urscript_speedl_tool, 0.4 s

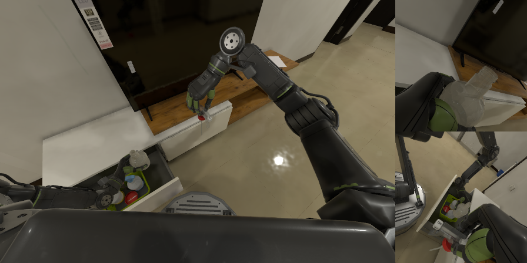R 16 363 347, 0 100 0, -86 0 -51, 14, tips 15 31 125, 22 60 127, 4 60 125, -12 60 121, -27 55 109. L -284 643 270, 78 34 52, 56 0 -83, 66, tips 14 -7 124, 21 -89 126, 4 -88 125, -13 -88 122, -28 -86 110. Base. Camera 1138, 0 82 57, 100 0 0

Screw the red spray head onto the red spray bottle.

speedl(in_tool([-0.001, -0.001, 0.000, 0.00, 0.00, 0.00]), a=5) # right
rq_move(254) # right
set_thumb([0.000, 0.000, 0.000]) # right
set_index([0.000, 0.000, 0.000]) # right
set_middle([0.000, 0.000, 0.000]) # right
set_ring([0.000, 0.000, 0.000]) # right
set_little([0.000, 0.000, 0.000]) # right
speedl(in_tool([0.069, 0.072, 0.203, -0.48, -0.02, 0.17]), a=5) # left
rq_move(118) # left
set_thumb([0.000, 0.000, 0.000]) # left
set_index([0.000, 0.000, 0.000]) # left
set_middle([0.000, 0.000, 0.000]) # left
set_ring([0.000, 0.000, 0.000]) # left
set_little([0.000, 0.000, 0.000]) # left
set_base([0.000, 0.000, 0.000])
